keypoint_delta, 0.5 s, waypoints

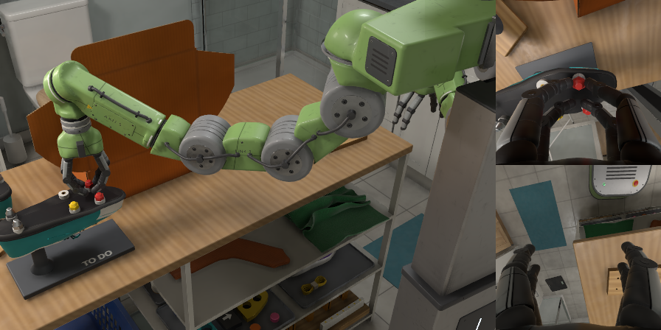R 518 869 1439, 0 100 0, -88 0 -47, 126, tips 18 -74 147, 18 74 147, -18 74 147, -18 -74 147. L -351 797 1006, 3 100 -6, 95 -1 31, 15, tips 19 15 146, 18 -15 146, -18 -11 145, -18 11 145. Base. Camera 982, 1 59 81, 100 -1 0

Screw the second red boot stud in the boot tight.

R500500500500500500500500500 L494500500470499481500499521t500491497i500512496m500510496r500490496 B500500500
